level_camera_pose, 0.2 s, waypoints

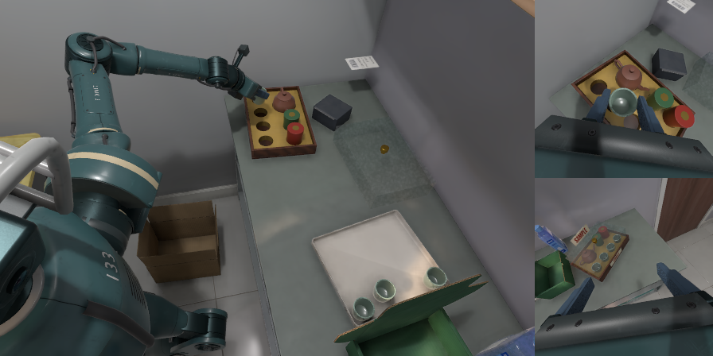R 106 546 -247, 77 63 -3, -4 -1 -100, 110. L -9 690 876, 53 68 50, 69 0 -72, 46. Base. Camera 1479, 2 79 61, 100 -2 0
R526636188577563497496499400110 L498672469553568550569500428046 B500500500

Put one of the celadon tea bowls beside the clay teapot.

L497675481548568555576500435042
